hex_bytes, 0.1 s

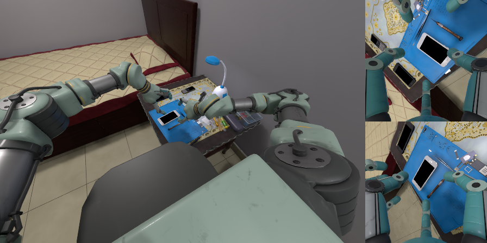R 6 479 448, -43 71 56, 43 71 -56, 74, tips 0 -45 147, 39 23 146, -39 22 146. L -106 456 481, 36 89 27, 14 23 -96, 88, tips 0 52 147, 45 -26 147, -45 -26 147. Camera 598, 0 78 62, 100 0 0

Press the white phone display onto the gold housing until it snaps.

8008008008008008007A48008008008008008008008008008008008008008008005FC800800800800800800800800800
